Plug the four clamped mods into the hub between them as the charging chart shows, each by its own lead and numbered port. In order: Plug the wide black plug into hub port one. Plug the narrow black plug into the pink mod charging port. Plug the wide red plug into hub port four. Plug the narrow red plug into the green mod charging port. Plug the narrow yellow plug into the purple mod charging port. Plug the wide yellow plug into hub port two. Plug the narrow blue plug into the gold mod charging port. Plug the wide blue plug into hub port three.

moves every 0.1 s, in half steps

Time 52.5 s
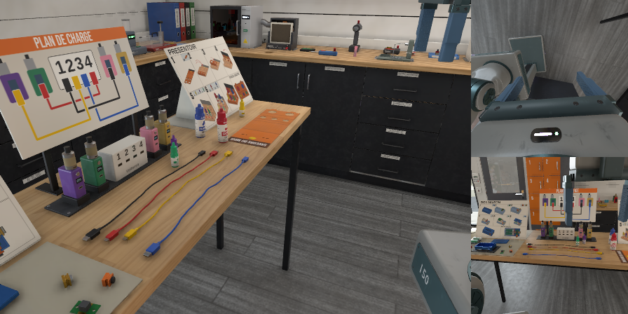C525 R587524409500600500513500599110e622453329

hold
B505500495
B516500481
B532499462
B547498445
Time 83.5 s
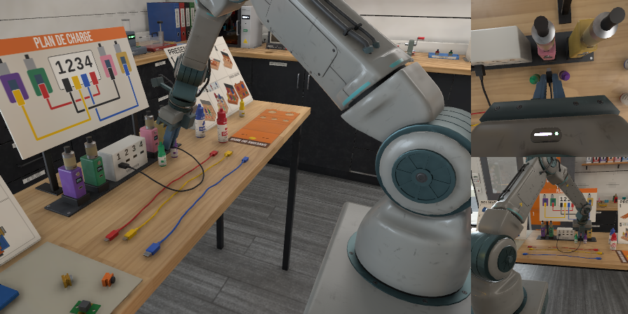C525 R454595471466593515542501591011e506489399

R478500512e479518497
R481500511e481516497
R481500509e486516498
R481500511502502500500e492514503
R475498510e492512503
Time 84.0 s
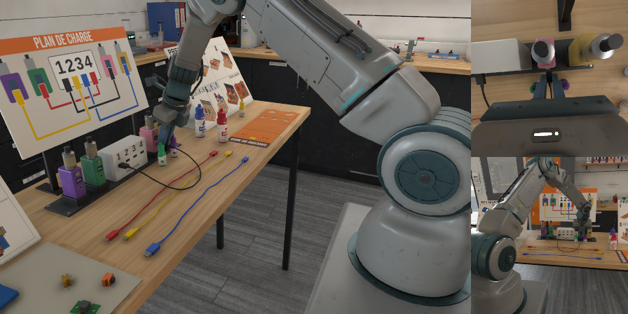C525 R450596473467593514542501591011e502493399

R472498513e492512503
R470498515
R474500514
R481500509
R492500503
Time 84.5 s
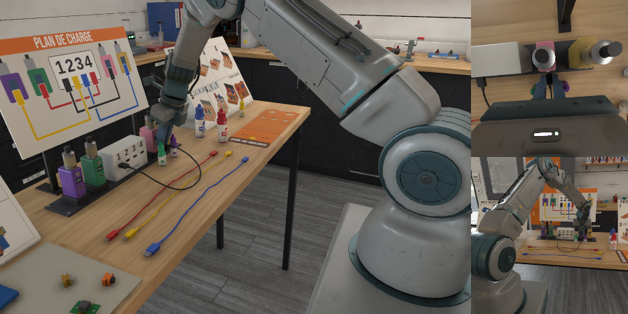C525 R449595474468594514542501591012e501494399

R494500501
R496500501
R496500503
hold
hold
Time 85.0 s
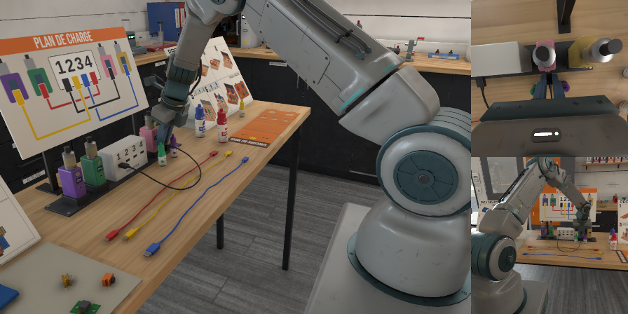C525 R449595474467593515542500591011e502493399

R490500504
R485500506
R479500509
R475500510
R474500512
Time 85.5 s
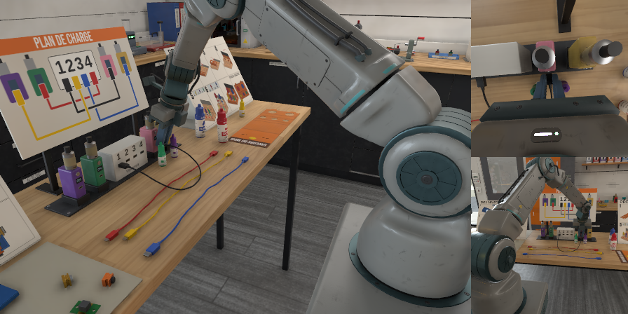C525 R449595474468594514542501591012e501495400

R478500512
R485500508
R494500503
R496500503
R498500500
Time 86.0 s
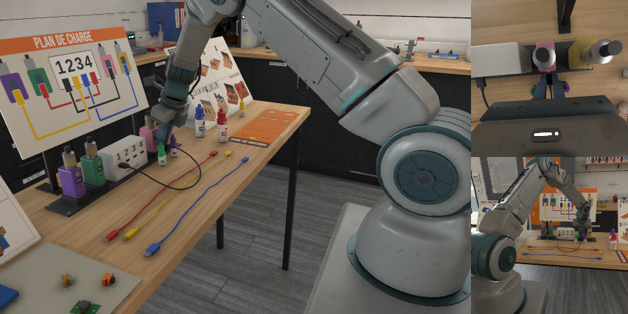C525 R449595474467593515542500591011e502493399

hold
hold
hold
R500500500501500504500
R504500497503500508500
R508500497506500511500
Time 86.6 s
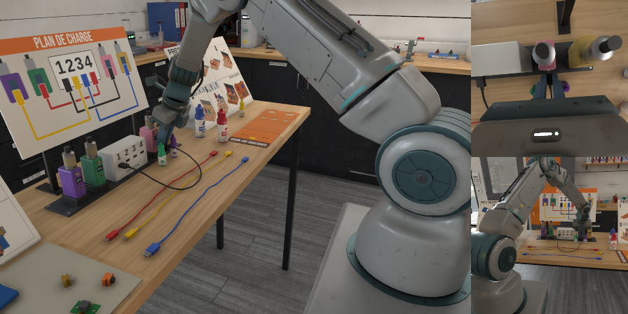C525 R449596474463591517543500591011e504492400

R509498494506500513500
R509498494506500511500
R508498497503500508500
R504500497501500504500
hold
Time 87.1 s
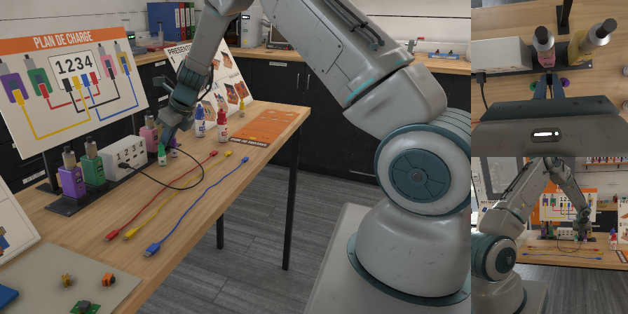C525 R451595473457588520543500590011e510488402

hold
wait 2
R496500503
R490500504
R486500504
R485500506
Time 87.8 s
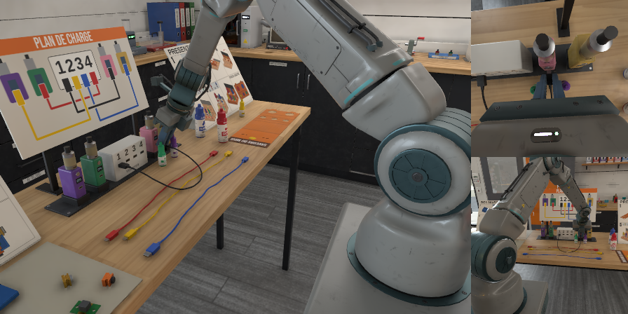C525 R449595474457588520543501590011e509489402

R485500506
R483500507
R479500509
R478500512
hold
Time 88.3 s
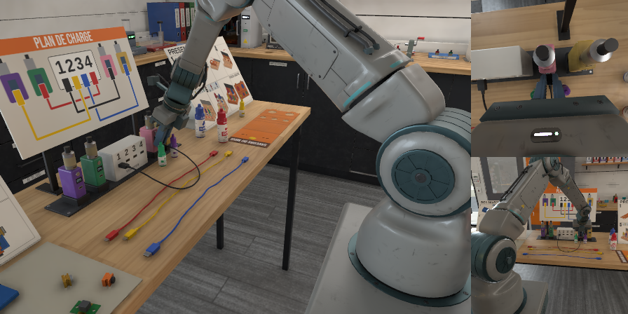C525 R447595475458589519543501590011e507491402

hold
R492500503
R498500500
R502500500
R502500498
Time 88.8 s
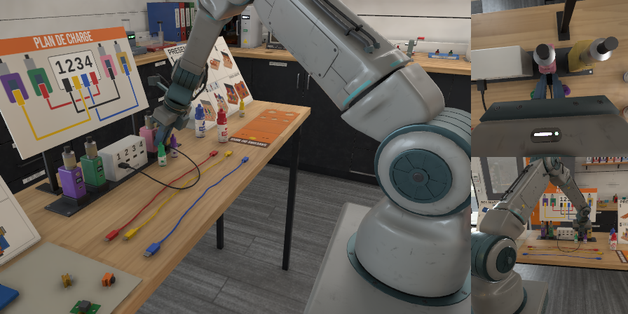C525 R447595475457588520543500590011e508490402

R502500498
R502500498
hold
hold
R502500498500500500510
R502500498500500500504
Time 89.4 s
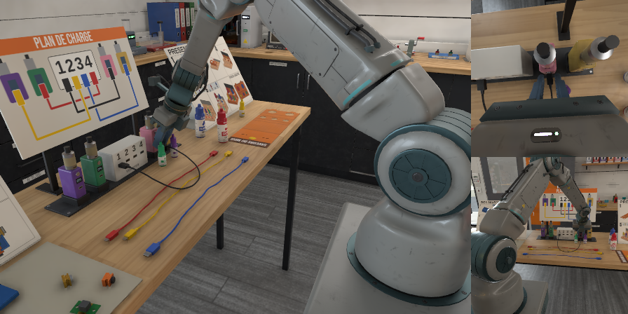C525 R447595474457588520543500590021e508490402

R502492498
R504480499
R506466497
R508454497e503476479
R510454498498504500513e500476476
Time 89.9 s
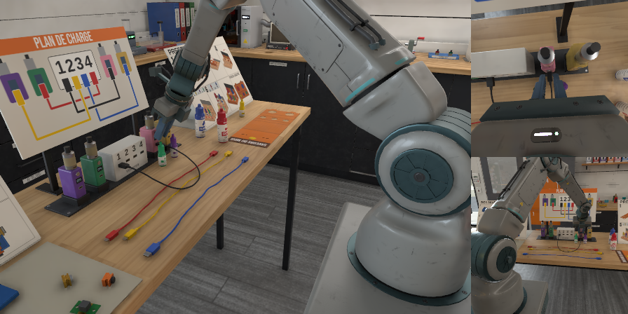C525 R449588474457588520543500590020e509486400

R512466502498512498500e498482476
R521484507500524498500e492488475
R530494509500538498500e485492468
R536500512500548498500
R541502514497554496500
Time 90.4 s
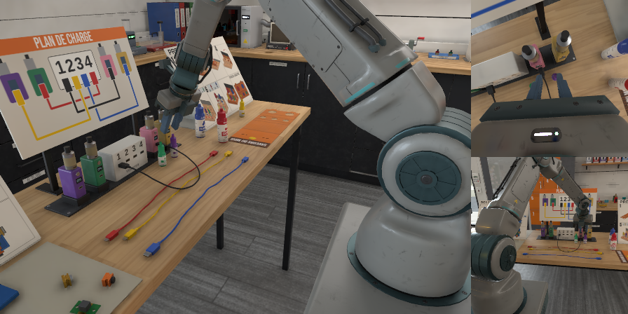C525 R456585476465589531567501574028e507483392

R545502513497556496500
R546504511497558496500
R546504511497558496500
R544506511498556498500
R544508511496556499500
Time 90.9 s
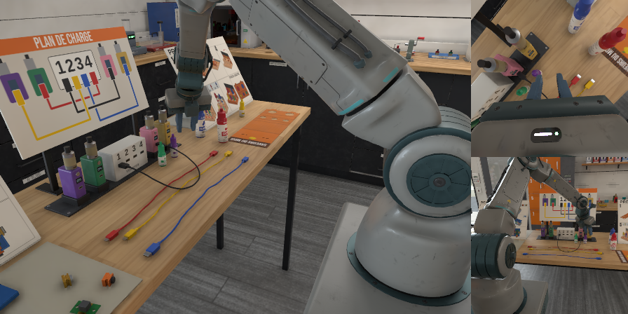C525 R467586479486590540595501532028e496487383

R544508511496556499500
R544510509496556499500
R544514507498556498500
R544514507498556498500e460554490
R540514508496552501500e467552497
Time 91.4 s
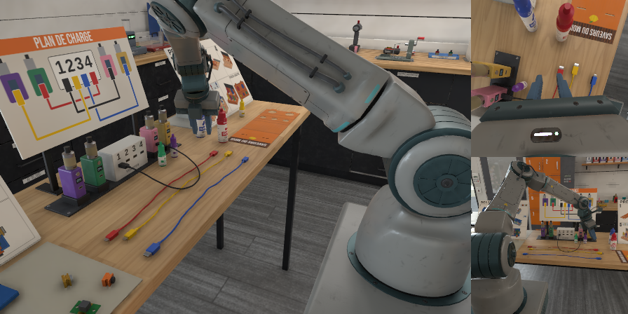C525 R479589481507592539599500483028e486499379

R535514507496546501500
R529518505498536500500
R519522503500524500500
R510522500500512500500
R504518499
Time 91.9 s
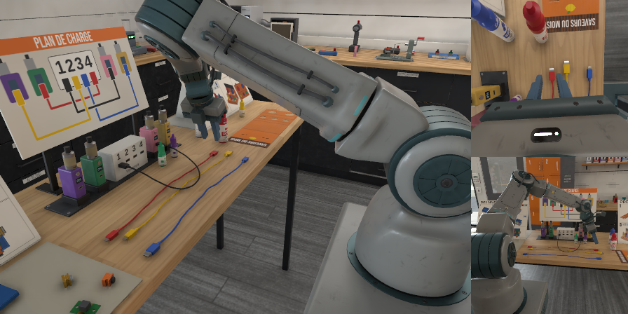C525 R484594482515593535592500461028e482507380

hold
hold
hold
R501510494500504500500
R502526489500508500500
R500544488500508500500
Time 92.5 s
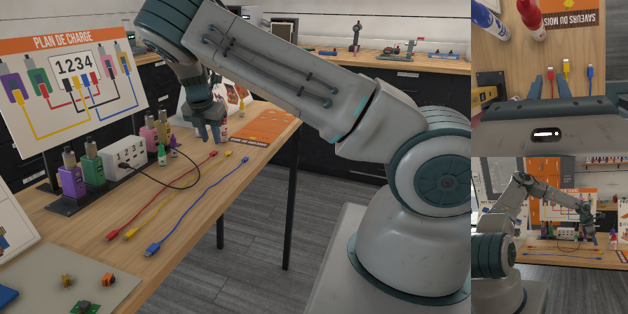C525 R484597481516593534591500458028e481509380

R501552492500506500500
R501544496
R502528498
R500512500
hold
